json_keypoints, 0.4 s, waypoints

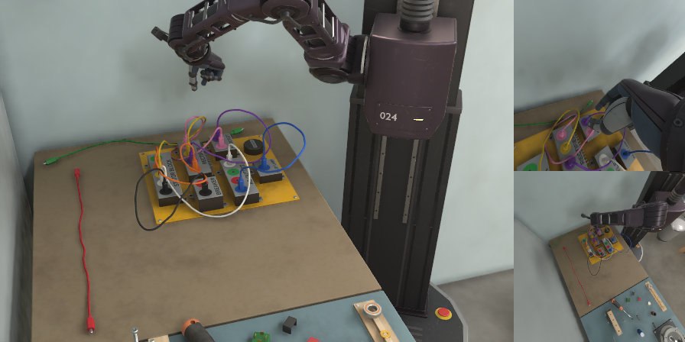R 103 -462 199, -12 -27 -96, -92 40 0, 9, tips 12 24 104, 13 55 105, 6 36 62, -8 34 55, -18 33 49. Base. Camera 1360 4 829, -81 -21 -55, -25 97 -1
{"arm": {"points": [117.0, -429.7, 313.5, 115.9, -467.4, 198.7, 89.5, -455.8, 198.8], "thumb": [12.2, 24.1, 104.4], "index": [12.6, 54.9, 105.4], "middle": [5.7, 36.0, 61.7], "ring": [-8.1, 33.8, 55.4], "little": [-18.3, 33.3, 49.5]}, "base": [0.0, 0.0, 0.000]}

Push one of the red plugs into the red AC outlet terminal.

{"arm": {"points": [127.4, -494.7, 309.2, 140.6, -505.6, 189.5, 111.6, -505.5, 189.8], "thumb": [12.3, 23.6, 104.9], "index": [12.2, 54.6, 105.3], "middle": [5.6, 36.1, 61.5], "ring": [-8.2, 33.8, 54.7], "little": [-18.1, 33.3, 49.4]}, "base": [0.1, 0.1, 0.000]}
